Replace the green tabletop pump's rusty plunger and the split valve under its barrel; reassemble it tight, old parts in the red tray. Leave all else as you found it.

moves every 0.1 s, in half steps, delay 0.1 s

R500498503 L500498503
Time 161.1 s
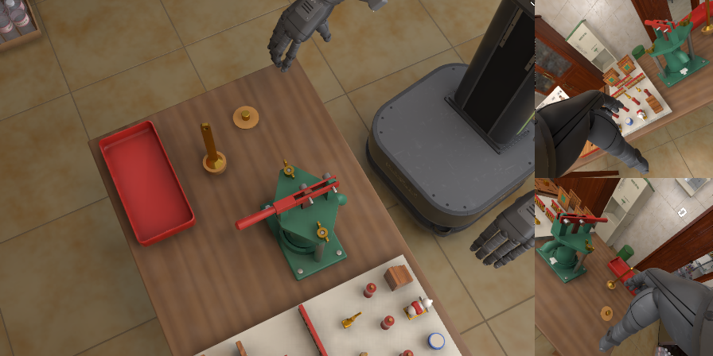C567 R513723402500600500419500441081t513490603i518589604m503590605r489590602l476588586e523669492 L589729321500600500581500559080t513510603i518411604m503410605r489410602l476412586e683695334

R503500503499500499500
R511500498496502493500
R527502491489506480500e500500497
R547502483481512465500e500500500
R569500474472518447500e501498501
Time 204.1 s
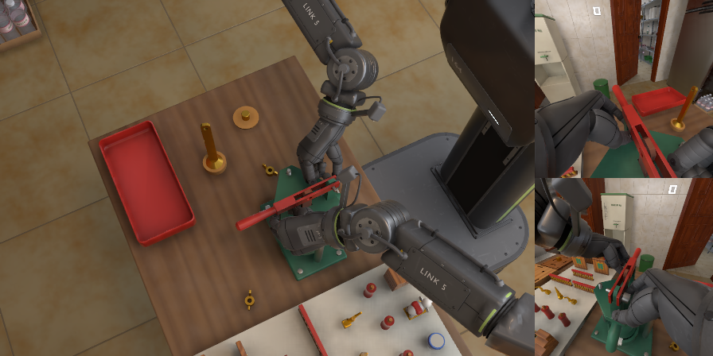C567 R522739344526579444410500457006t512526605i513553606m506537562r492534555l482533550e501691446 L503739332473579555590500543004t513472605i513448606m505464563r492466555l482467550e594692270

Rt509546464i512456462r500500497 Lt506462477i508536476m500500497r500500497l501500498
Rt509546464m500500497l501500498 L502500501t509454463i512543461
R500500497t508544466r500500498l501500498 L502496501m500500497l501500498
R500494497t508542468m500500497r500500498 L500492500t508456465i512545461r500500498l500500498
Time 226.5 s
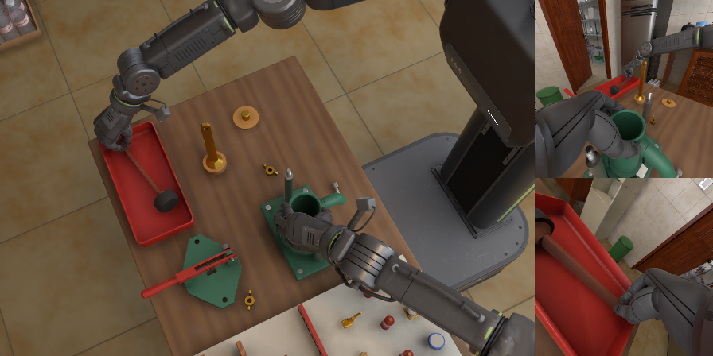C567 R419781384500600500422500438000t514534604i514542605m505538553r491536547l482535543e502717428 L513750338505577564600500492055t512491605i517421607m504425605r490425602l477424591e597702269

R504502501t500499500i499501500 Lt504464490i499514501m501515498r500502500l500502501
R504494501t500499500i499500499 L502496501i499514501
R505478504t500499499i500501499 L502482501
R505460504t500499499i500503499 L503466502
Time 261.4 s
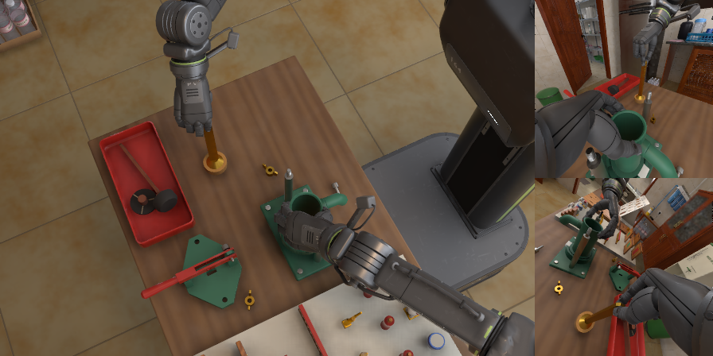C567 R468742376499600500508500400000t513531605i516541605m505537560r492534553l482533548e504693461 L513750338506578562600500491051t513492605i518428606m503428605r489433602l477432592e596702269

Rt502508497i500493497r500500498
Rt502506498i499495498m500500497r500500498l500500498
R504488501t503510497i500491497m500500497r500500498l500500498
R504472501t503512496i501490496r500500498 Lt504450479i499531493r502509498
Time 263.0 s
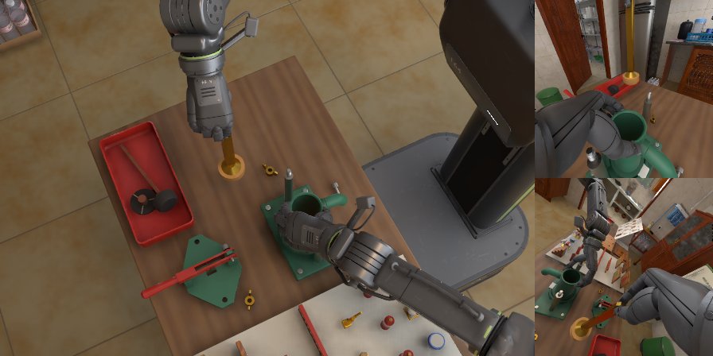C567 R482705353501600497517497401000t512532604i514541605m505538553r491536547l482535543e505676443 L513750338506578562600500491051t513492605i518429606m503428605r489433602l477432592e596701269

R598438443498492499500
R604450452498494499500
R603466464497494500500
R595488475497494498500e510478490
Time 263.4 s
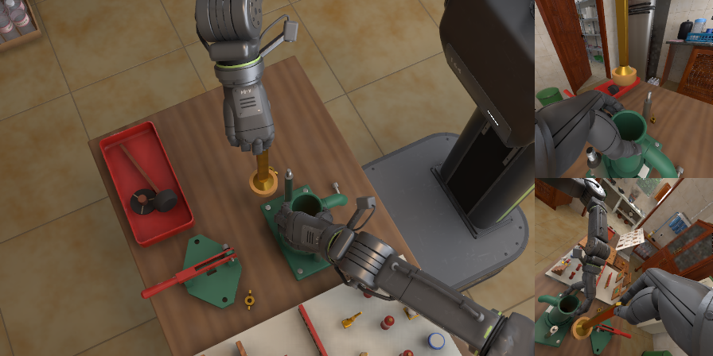C567 R497695342501600496521496402000t512532604i514541605m505538553r491536547l482535543e507669437 L513750338506578562600500491051t513492605i518429606m503428605r489433602l477432592e596701269

R577510487
R558530492497496498500
R538540498498496499500
R522538501
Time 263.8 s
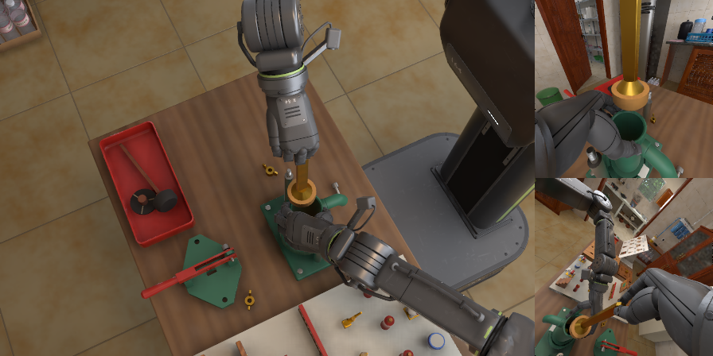C567 R511695338502600495523495403000t513532604i514541605m505538553r491536547l482535543e508666436 L513750337506578562600500491051t513492605i518429606m503428605r489433602l477432592e596701269

R510528503
hold
Rt505523489i504480489
hold
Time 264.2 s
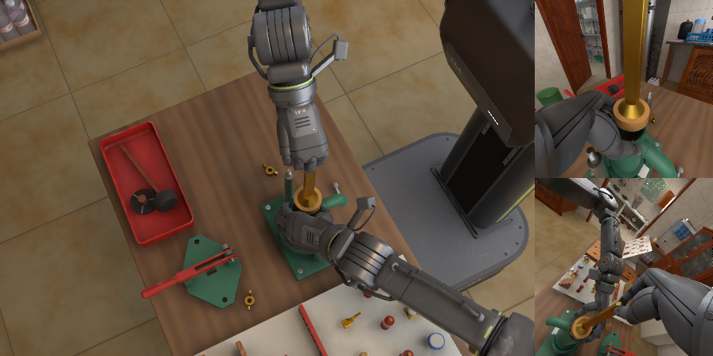C567 R513701338503600495525494403000t512532604i514541605m505538553r491536547l482535543e507668436 L513750337506578562600500491051t513492605i518429606m503428605r489433602l477432592e596701269

hold
hold
hold
R502498504
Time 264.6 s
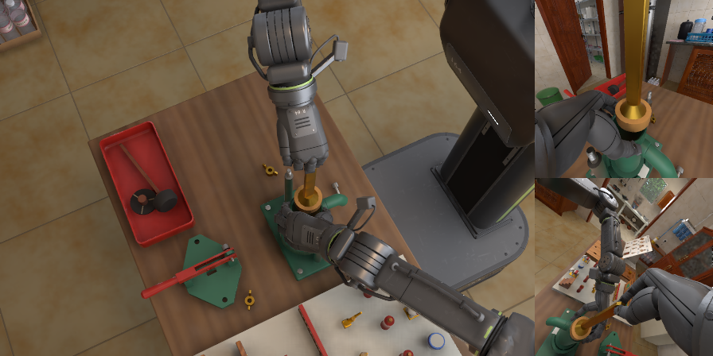C567 R513701338503600495525494403000t513533604i515541605m505538553r491536547l482535543e507668436 L513750337506578562600500491051t513492605i518429606m503428605r489433602l477432592e596701269

hold
hold
hold
R501500498498500499500
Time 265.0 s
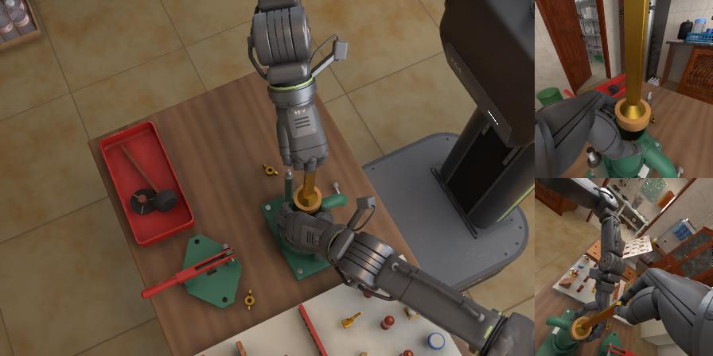C567 R513701338503600495525494403000t513533604i515541605m505538553r491536547l482535543e507668437 L513750337506578562600500491051t513492605i518429606m503428605r489433602l477432592e596701269

R499502494
hold
R501502498497500500500
R502506501
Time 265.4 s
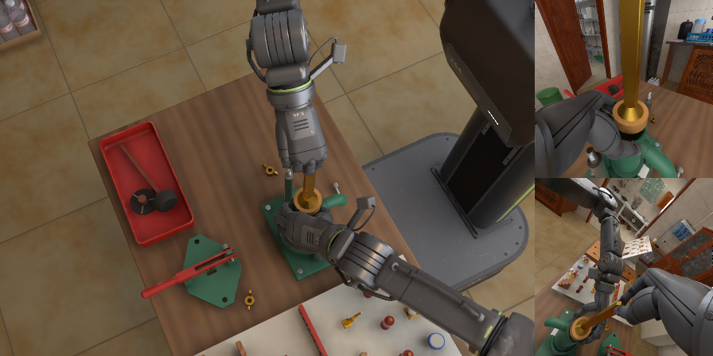C567 R513702337503600494525493403000t513533604i514541605m505538553r491536547l482535543e507669436 L513750337506578562600500491051t513492605i518429606m503428605r489433602l477432592e596701269

R502512504
R502516504500500500500
R502514504
hold
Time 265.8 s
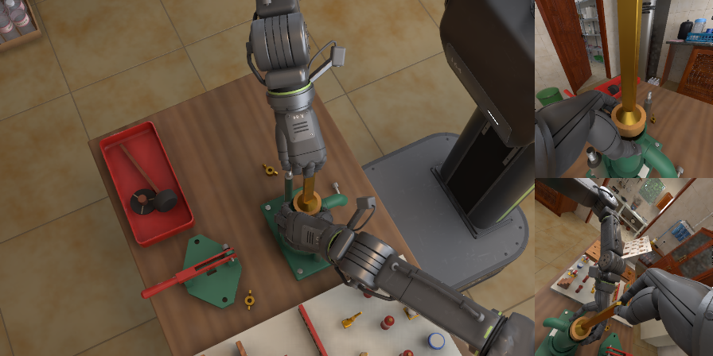C567 R513704337503600493525492403000t513533604i514541605m505538553r491536547l482535543e506670436 L513750337506578562600500491051t513492605i518429606m503428605r489433602l477432592e596701269

hold
R503500502
Rt506523489i504479489
hold
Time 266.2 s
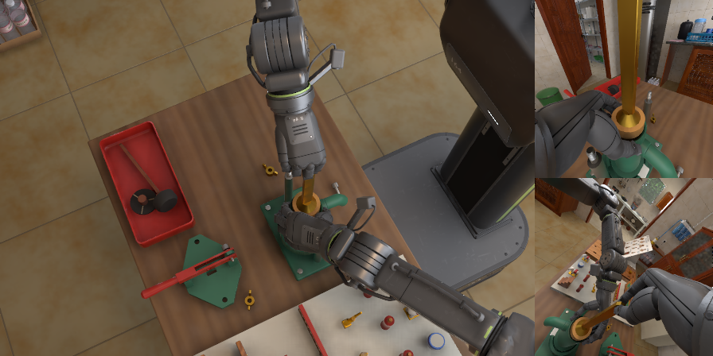C567 R513705337503600493525493403000t513533604i514541605m505538553r491536547l482535543e506671437 L513750337506578562600500491051t513492605i518429606m503428605r489433602l477432592e596701269

hold
R503508502 L502500504t502472494i499516498m500509498r501504499
R502522504 Lt500501500i500501500m500501500r500501500
R502542504e494516501 Li500499500m500499500r500499500l500499500
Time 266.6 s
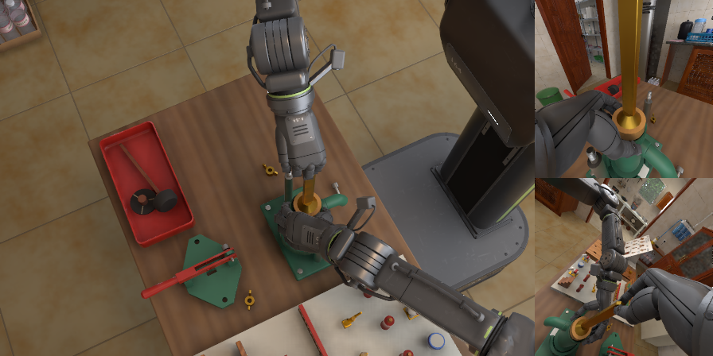C567 R513706337503600493525493403000t513533604i514541605m505538553r491536547l482535543e506671436 L513750337506578562600500491051t513492605i518428606m503428605r489433602l477432592e596701269

R502562504e493522500 L503500502500500500500t500501500i500498500m500498500r500498500l500498500
R502582501e490528497 L502500501t500501500i500498500m500498500r500498500l500497500
R500588500e488534496 Li500498500m500498500r500498500l500496500
R502590501e488534496 Lt500507499i500492500m500492500r501492500l500493499
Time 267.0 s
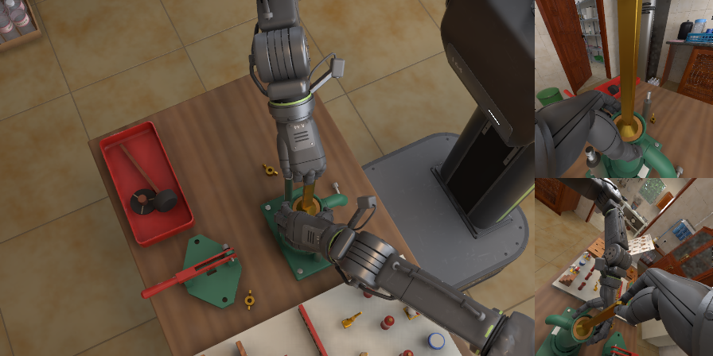C567 R513713338503600493525492403000t513533604i514541605m505538553r491536547l482535543e505673437 L513750338506578562600500491057t513495604i518425606m503425605r489431602l477431592e596702269

R500586503e488536496 Lt500511499i500487499m500487500r501487500l500491498
R500576503e491530496 Lt500513499i500488499m500488500r500487500l500489496
R500564503 Lr500488500l500491496
R500552503 Lr500493500
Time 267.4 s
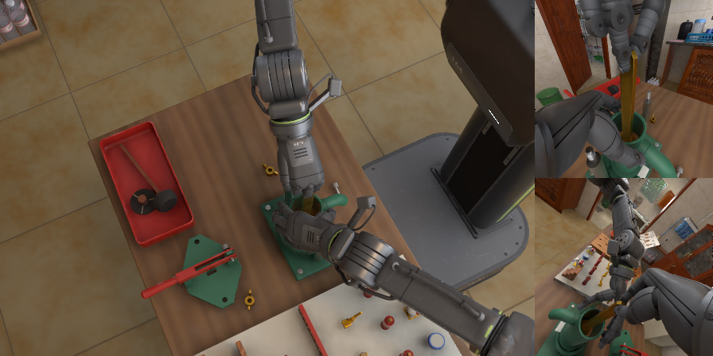C567 R514725337503600493525492403000t513533604i514541605m505538553r491536547l482535543e504678437 L513750338506578562600500491080t512506604i518412605m503413606r490418602l477420590e596702269

R500542503 L500496500
R500530503 L500482490l500499500
L499466477i500499500m500501500
R500508503 L500452463497494500500l500499500
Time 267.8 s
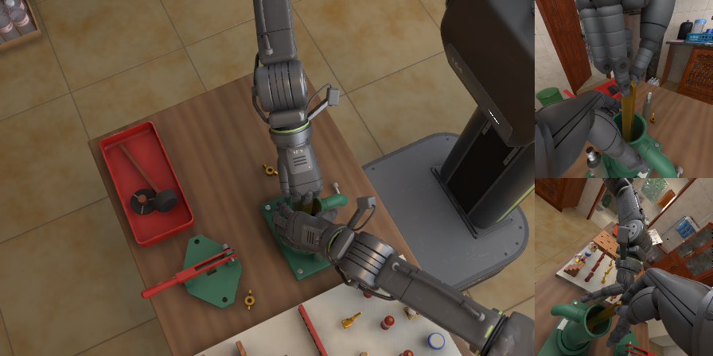C567 R513731337503600493525492403000t513533604i514541605m505538553r491536547l482535543e503680436 L513750337506578562600500491080t512510603i518413605m503411606r490412602l476414587e596702269

R500500503 L502442450496490502500
L509432430490480503500
L518426414486470505500t500499500
L527422398482464507500e585458485
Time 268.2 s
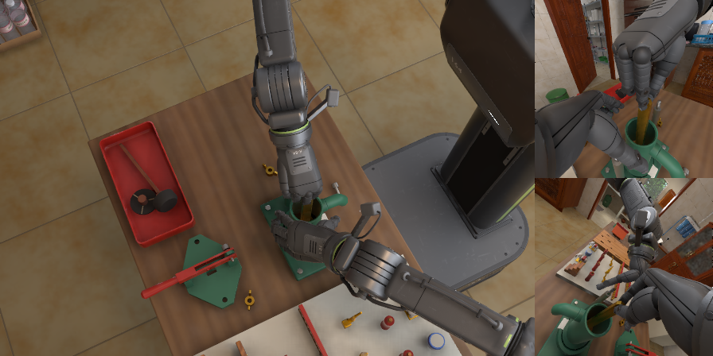C567 R513731337503600493525493403000t513533604i514542605m505538553r491536547l482535543e503680436 L513741329502579561600500496080t512510603i518412605m503411606r490412602l476414587e602698267

R503500502 L532424392482462507500e587464489
L532432395484464508500
L531444406485468507500
L525458429489474505500
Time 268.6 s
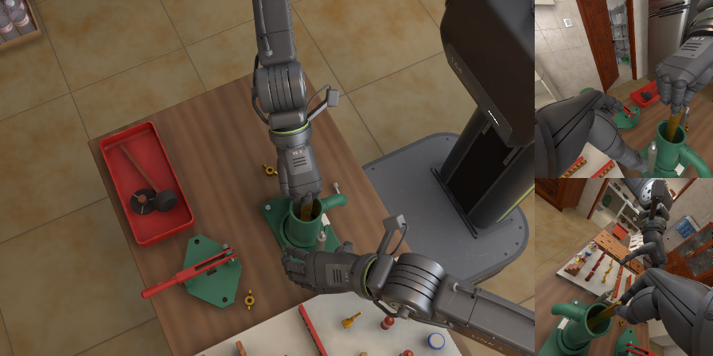C567 R513731337503600493525493403000t513533604i514542605m505538553r491536547l482535543e503680436 L517729312487584552598505517080t512509603i518412605m503411606r490412602l476414587e616693265

L518472451493482502500
L510484473496490502500
hold
hold
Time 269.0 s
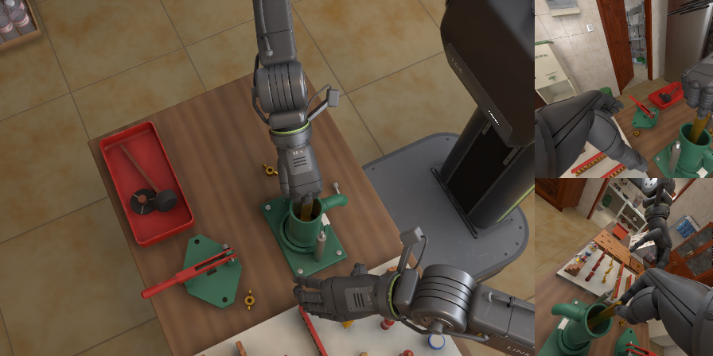C567 R513731337503600493525493403000t513533604i514542605m505538553r491536547l482535543e503680436 L520724301479586546596508528080t512509603i518412605m503411606r490412602l476414587e624692265

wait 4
L499500504
hold
hold
hold
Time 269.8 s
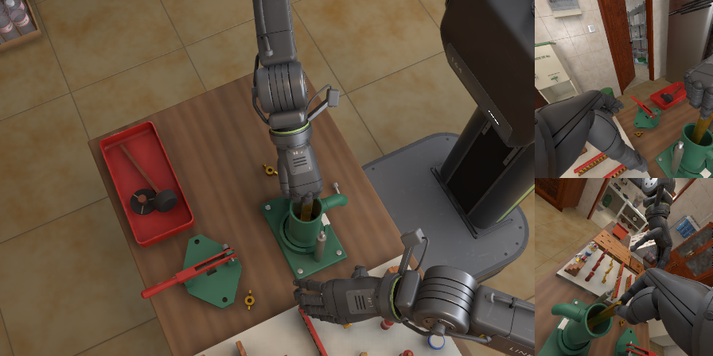C567 R513731337503600493525493403000t513533604i514542605m505538553r491536547l482535543e503680436 L520723301478586545595509529080t512509603i518412605m503411606r490412602l476414587e624692265

hold
Li499500500m500506500r500501500
Lt500501500i497500500m500526495r500516500l501506503
Li496499499m501544478r501543488l503530504
Lt500501500i496499499m502542465r502551463l506550488
Lm502524465r501534456l505545464
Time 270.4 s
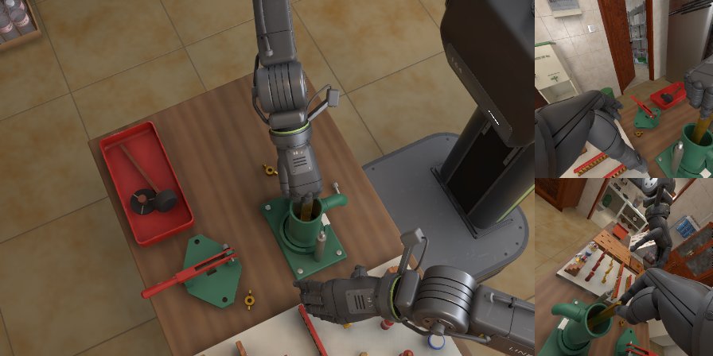C567 R513731337503600493525493403000t513533604i514542605m505538553r491536547l482535543e503680436 L520723301478586545595509529071t512510603i515412604m503440599r490432601l478424591e624692265

Lr501511468l504521463
Ll501503478
Rt505522489i504479489 Lm500500497r500500496l499498493
Rt505521489i504480489 Li500497499m500500498l500499497
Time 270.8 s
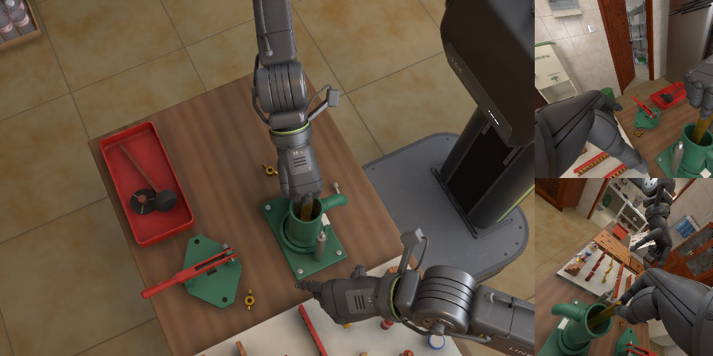C567 R513731337503600493525493403000t513533604i514542605m505538553r491536547l482535543e503680436 L520723301478586545595509529059t512510603i513414605m505463564r491466557l482468554e624692265

Rt506521490i505479489 Ll500499498
hold
Ll500500499
hold
hold
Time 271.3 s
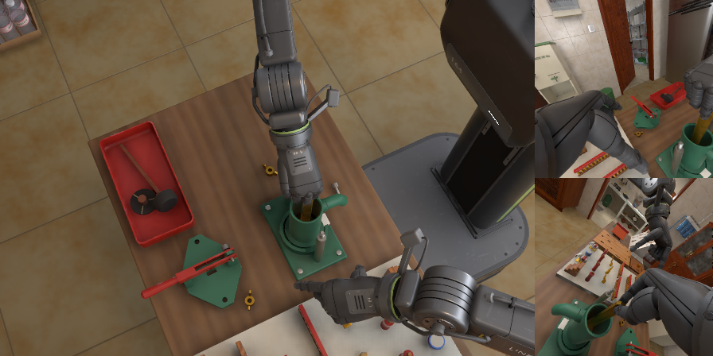C567 R513731337503600493525493403000t513533604i514541605m505538553r491536547l482535543e503680436 L520723301478586545595509529060t512510603i513412604m505463562r491466555l482467550e624692265

hold
Ll501500499
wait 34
Rt503513496i502488495 Lt501491501i500505501
R500498503t500501500i500499500 L502496501t501485501i500511501
Rt500499500i499501500 Lt500485501i500512501
R500496503t500499499i499501499 L499498502t500488500i500509499
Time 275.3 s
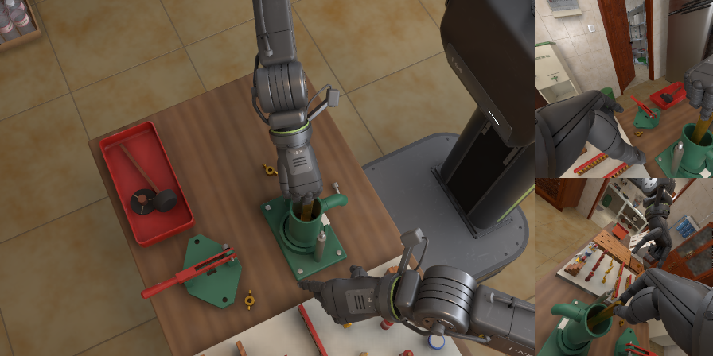C567 R513731337503600493525493403000t514532604i515543606m505538553r491536547l482535543e503680436 L520723301478586545595509529044t513499605i513421606m505463562r491466555l482467550e624692265

R501482506t500499499i499501499 L488510503500498500500t500489500i500509499
R501464506t500499500i499503500 L471522506503496500500t500494500i500510500
R500452507t500493500i498512499m500499503r500500501l500500501 L448538507t500496500i500505500
R499452509498504499500t500486500i498521498m500500505r500498505l501498504 L430550508506494499500t500497500i500504500
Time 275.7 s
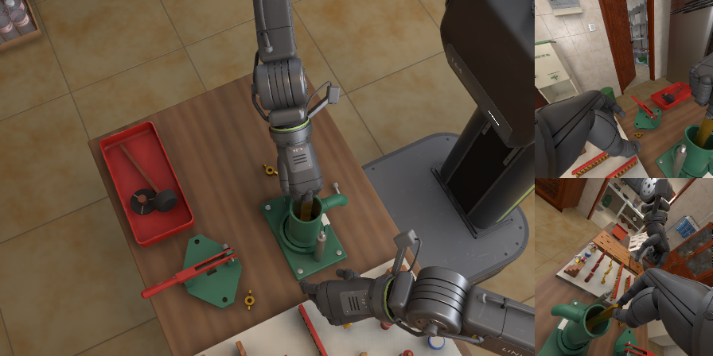C567 R513728338503600493525493403001t513527604i514544606m505538553r491536547l482535543e503680437 L517725301478586546595508530027t513488605i513433605m505463562r491466555l482467550e622692265

R493466517498512493500t500481500i499524497m500500505r500499504l500499503 L414562506506492499500t501480496i502519496m500500498r500500498l500500499e412506508
R484478528495520489500t500488500i500516500m500500503r501498504l501498503e505490534 L404570506507492500500t500499500i500502500m499500500r501500500l500501500e401510514
R473492540495528484500t500496500i500506501m500499504r501498503l501499502 L398574507507492500500m500500501
R465502548494534481500i500500501m500499504r500499503l501499502 L395574508507490500500m500500501r500500501
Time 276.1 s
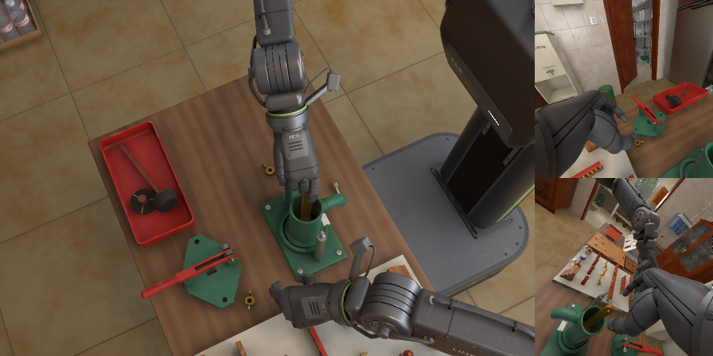C567 R512723340506599491517491402029t513511604i513568604m505537559r492534552l482533547e504677440 L503736301477584548594506533014t513479604i514442605m505463562r492466555l482467550e609693266

R459512552494540478500m500500503 L395576508507490500500i499496500
R455518551494542478500l500500501 L397578509507490500500
R453524550494542478500r500500501l500500501 L397578509507490500500
R453528547494542478500l500500501e508514553 L399580510507490500500
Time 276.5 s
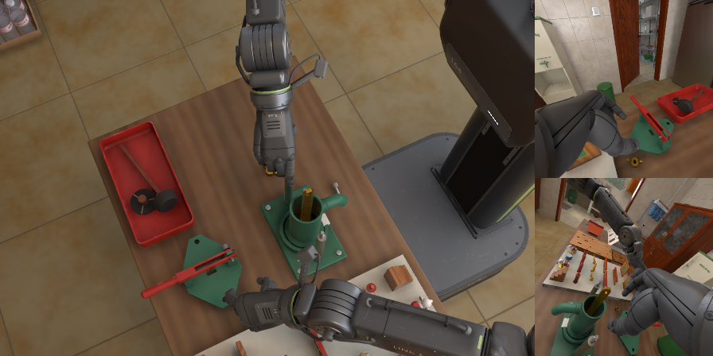C567 R505725348516598485494486401028t513512604i512567605m505537562r492533554l482532549e505679450 L486748303476582551592504538024t513486605i513435605m505463562r492466555l482468550e592698271

R454534543494542478500e509512546 L400580511507490500500
R454536539493542480500r500501501l500501501 L405580515507490500500
R455540531493542480500 L418574517506490499500
R454542526493542480500 L434566519506492499500
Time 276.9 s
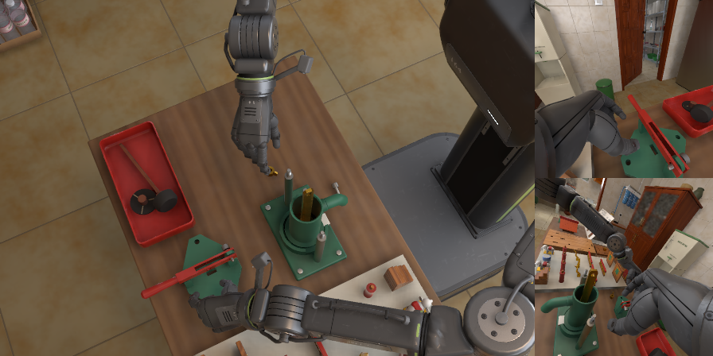C567 R497730355523594477468485406028t513512604i512567605m505537562r492534555l482533550e506681459 L469761305474580554591501542024t513486605i513435605m505463562r492466555l482468550e576708280

R454546519494542478500 L454552519503494500500
R456548513494542478500 L474538516
R458552504494542478500 L487520511502496501500
R459552495493542480500e490516483 L496508505
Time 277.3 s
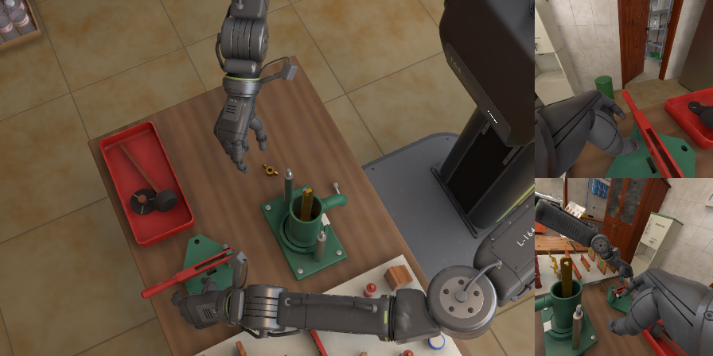C567 R489738357528590467445487417028t513512604i512567605m505537562r492534556l482533550e507683462 L461770307473579555589500545024t513486605i513435605m505463562r492466555l482468550e567716290

R462554487493542480500e487526478
R465552480493542480500e483542475
R469552475494544478500e483550473
R472548470494542478500e484554471
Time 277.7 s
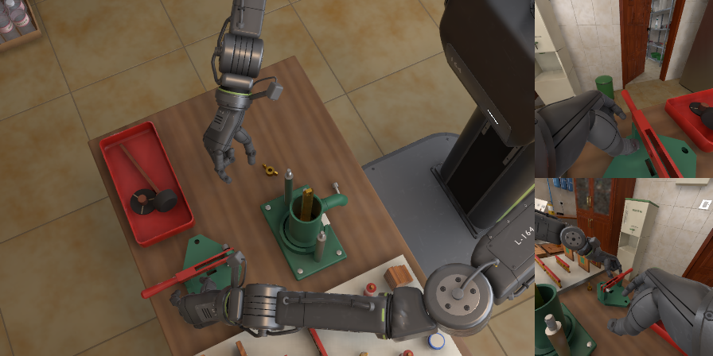C567 R483747355530585456426492433027t513512604i512567605m505537562r492534556l482533550e505687460 L461771308472579555589500546024t513486605i513435605m505463562r492466555l482468550e567717291

R478544469493540480500e485556467
R484536468492534484500
R486534465495524489500
R486538458
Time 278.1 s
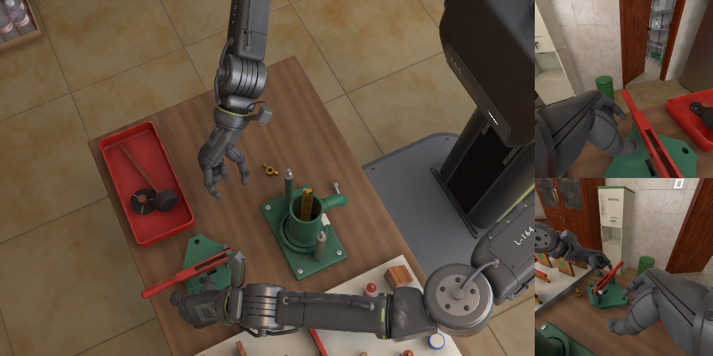C567 R479754349529580447413499451027t513512604i512567605m505537562r492534556l482533550e503695455 L460771308472579555589500546024t513486605i513435605m505463562r492466555l482468550e567717291

R485548439
R485558422
R491562414
R496558418
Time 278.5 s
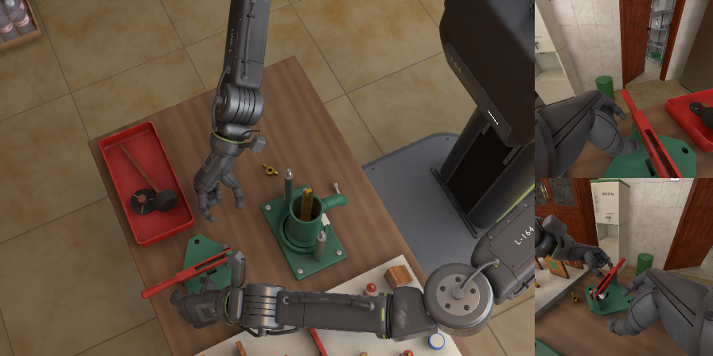C567 R476762339529579446411501454027t513512604i512567605m505537562r492534556l482533550e501702445 L460771308472579555589500546024t513486605i513435605m505463562r492466555l482468550e567717291

R503546435
R506534458
R507520478
hold
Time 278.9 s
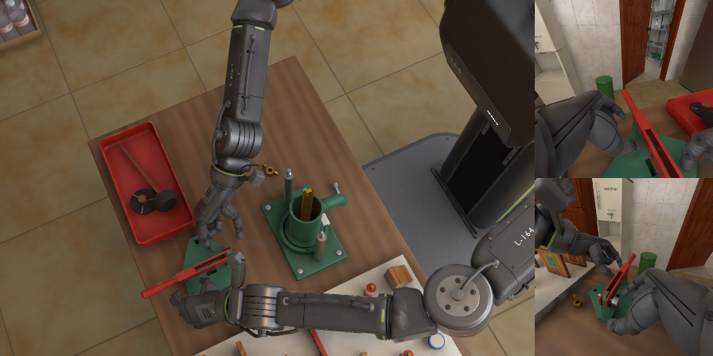C567 R476770329529579446411500454027t513512604i512567605m505537562r492534556l482533550e501709433 L461771308472579555589500546024t513486605i513435605m505463562r492466555l482468550e567717291

hold
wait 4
L504496501
hold
hold
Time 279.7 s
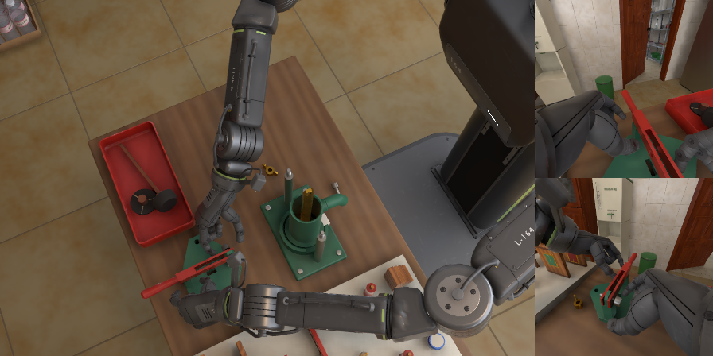C567 R476771328528579446411500454027t513512604i512567605m505537562r492534556l482533550e501710432 L461771308472579555589500546024t513486605i513435605m505463562r492466555l482468550e567717291

hold
R506508495t500503500i500498500 L500508510t500496500i500502500
R508516489t500505500i500495500 L498516516t500494500i500504500
R512524484 L495524521t500494500i500504500
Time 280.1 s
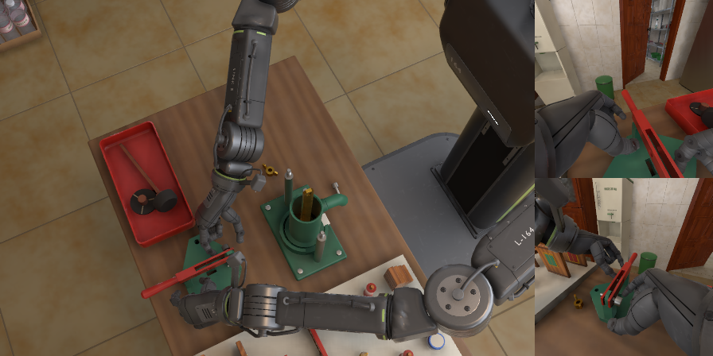C567 R476771328528579446411500454026t513513604i512566605m505537562r492534556l482533550e501711432 L460771308472579555589500546021t513484605i513436605m505463562r492466555l482468550e567717291

R510526483t500504500i500496500e504516474 L495524521t500495500i500504500
R511522485t500504500i500496500 L494520518t500496500i500504500
R508514489i500496500 L498512513t500496500i500504500
Rt500504500i500496500 L500506507t500496500i500504500
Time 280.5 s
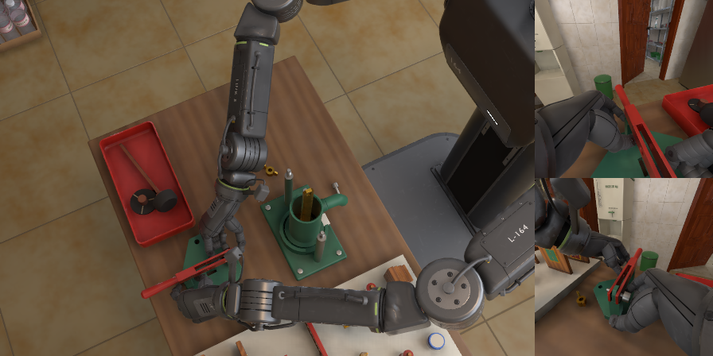C567 R478775325528579446411500454018t513518604i513561605m505537562r492534556l482533550e501713428 L459775311472579555589500546013t513478605i513441605m505464562r492466555l482468550e565720294

Rt500504500i500496500 Lt500496500i500504500
Rt500504500i500496500 Lt500495500i500504500
Rt500504500i500496500 Lt500495500i500504500
Rt499504500i500496500 Lt499495500i500504500
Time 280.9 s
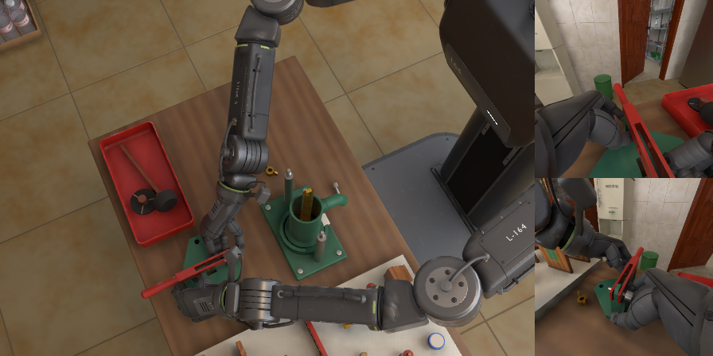C567 R478776324528579446411500454011t513523604i513556605m505537562r492534556l482533550e502714428 L459776311472579555589500546005t513473605i513445605m505464562r492466555l482468550e564721295

Rt499504500i500496500 Lt499500500i500505500
Rt500504500i500501500 Li501505500
Rt500504500i500501500 L503498502t502478491i503519492m500500499r500500499l500499499
Rt501509497i502489497 Lt506460476i508535478m500500497r500500498l501500498
